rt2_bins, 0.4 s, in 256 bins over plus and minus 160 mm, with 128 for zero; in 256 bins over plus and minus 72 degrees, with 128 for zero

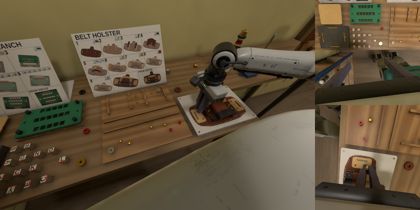R 348 -347 33, 0 0 -100, 99 -13 0, 13. L 300 309 314, 0 0 -100, 0 -100 0, 128. Base. Head -25 52. Camera 138 -32 473, 56 -26 -79, -43 -90 0

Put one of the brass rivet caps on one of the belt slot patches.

0 128 128 128 128 128 128 200 128 128 128 128 128 128 0 128 128 128 128 128
